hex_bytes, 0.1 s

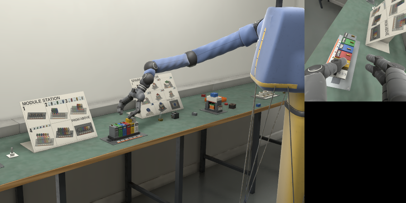R -159 717 2438, -52 77 -37, -76 -22 61, 53, tips 0 -35 174, 15 41 178, -15 41 178. Base. Camera 853, 0 25 97, 100 -1 0

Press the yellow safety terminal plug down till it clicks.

8037FF80C8008008009208007EF807800800800800800800800800800
